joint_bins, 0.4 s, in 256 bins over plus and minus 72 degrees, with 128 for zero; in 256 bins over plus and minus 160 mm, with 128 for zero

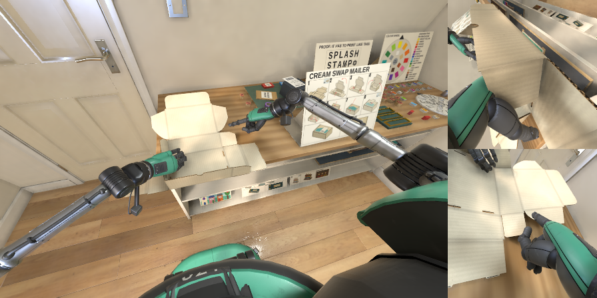R joints 45 57 -44 90 91 -59 -41, 531 -257 856, 1 5 -100, 56 83 5, 0, tips 34 83 88, 26 144 97, 5 30 92, -9 29 91, -22 44 108. L joints 28 50 -52 116 30 -33 -49, 494 94 821, 79 6 -61, 0 100 10, 75, tips 15 -1 125, 18 -92 125, 4 -90 125, -12 -86 122, -28 -88 109. Torso joints 259. Base. Head -14 45. Camera 123 -20 1307, 61 -17 -78, -24 -97 3

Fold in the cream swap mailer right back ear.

139 100 127 78 135 118 84 0 125 129 128 128 130 126 128 128 123 129 126 121 128 123 125 128 128 128 128 128 128 128 197 128 128 128 128 128 128 128 128 128 128 128 128 128 128 128 128 128 128 128 128 128
